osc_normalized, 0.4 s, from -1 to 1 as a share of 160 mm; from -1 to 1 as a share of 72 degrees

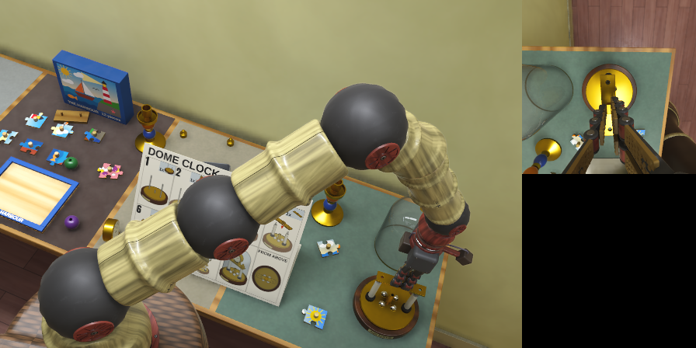R 354 -570 155, 1 1 -100, -99 16 -1, 7. Base. Camera -265 -241 1245, 61 3 -79, 15 -98 9

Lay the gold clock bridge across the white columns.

[-0.001, 0.005, -0.060, 0.000, 0.000, 0.000, 0.99, 0.000, 0.000, 0.000]
